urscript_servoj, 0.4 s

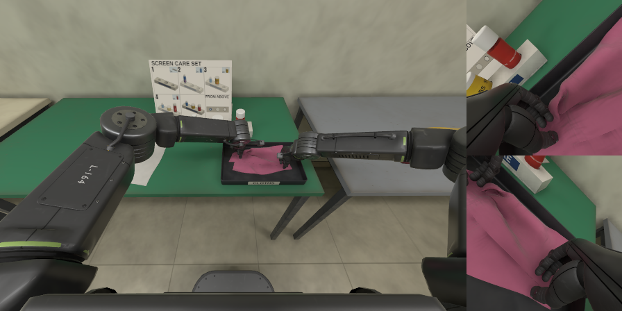R joints 99 48 -125 106 54 -49 77, 534 -213 19, -12 1 -99, 99 0 -12, 14, tips 13 26 104, 20 53 105, 5 53 105, -8 34 56, -18 33 50. L joints 90 6 -114 74 -115 59 -99, 589 -33 20, -12 0 -99, -99 0 12, 12, tips 13 -26 105, 19 -51 105, 5 -50 105, -8 -34 55, -18 -33 50. Torso joints 667. Base. Head 0 49. Camera 130 -1 535, 66 0 -75, 0 -100 0
servoj([1.7280, 0.8436, -2.1757, 1.8554, 0.9417, -0.8520, 1.3367]) # right
rq_move(210) # right
set_thumb([0.013, 0.026, 0.104]) # right
set_index([0.020, 0.053, 0.105]) # right
set_middle([0.005, 0.053, 0.105]) # right
set_ring([-0.008, 0.034, 0.056]) # right
set_little([-0.018, 0.033, 0.050]) # right
servoj([1.5733, 0.1065, -1.9855, 1.2856, -2.0086, 1.0220, -1.7225]) # left
rq_move(216) # left
set_thumb([0.013, -0.026, 0.105]) # left
set_index([0.019, -0.051, 0.105]) # left
set_middle([0.005, -0.050, 0.105]) # left
set_ring([-0.008, -0.034, 0.055]) # left
set_little([-0.018, -0.033, 0.050]) # left
set_torso([0.667])
set_base([0.000, 0.000, 0.0000])
set_head([-0.0004, 0.8489])

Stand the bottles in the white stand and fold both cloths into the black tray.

servoj([1.7268, 0.8400, -2.1755, 1.8478, 0.9499, -0.8491, 1.3302]) # right
rq_move(211) # right
set_thumb([0.013, 0.026, 0.105]) # right
set_index([0.019, 0.053, 0.105]) # right
set_middle([0.005, 0.053, 0.106]) # right
servoj([1.5623, 0.0975, -1.9850, 1.2443, -2.0008, 1.0087, -1.7502]) # left
rq_move(186) # left
set_index([0.021, -0.061, 0.107]) # left
set_middle([0.006, -0.061, 0.108]) # left
set_little([-0.017, -0.033, 0.050]) # left
set_base([0.000, 0.000, 0.0001])
